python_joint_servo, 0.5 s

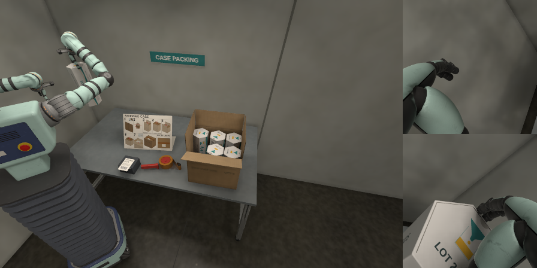R joints 66 70 -17 94 118 -123 64, 490 -347 700, 1 0 -100, 99 16 1, 81, tips 13 -18 99, 18 97 99, 4 94 103. L joints 97 13 -73 81 99 -121 143, 473 -99 526, 2 -2 -100, -96 -29 -2, 81, tips 13 32 89, 18 -110 90, 4 -111 90. Torso joints 449. Base. Camera -1017 -429 1157, 66 -39 -64, -51 -86 0
right.servo_j([1.149, 1.227, -0.303, 1.640, 2.065, -2.148, 1.115])
right.gripper.move(0.081)
right.move_thumb(0.013, -0.018, 0.099)
right.move_index(0.018, 0.097, 0.099)
right.move_middle(0.004, 0.094, 0.103)
left.servo_j([1.686, 0.230, -1.272, 1.421, 1.724, -2.106, 2.500])
left.gripper.move(0.081)
left.move_thumb(0.013, 0.032, 0.089)
left.move_index(0.018, -0.110, 0.090)
left.move_middle(0.004, -0.111, 0.090)
torso.move(0.449)
base.move(0.000, 0.000, 0.000)

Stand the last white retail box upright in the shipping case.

right.servo_j([1.293, 1.213, -0.290, 1.570, 2.361, -2.276, 0.969])
right.move_thumb(0.012, 0.008, 0.105)
right.move_index(0.017, 0.077, 0.104)
right.move_middle(0.004, 0.083, 0.104)
left.servo_j([1.690, 0.231, -1.270, 1.420, 1.729, -2.108, 2.500])
left.move_middle(0.003, -0.111, 0.090)
torso.move(0.447)
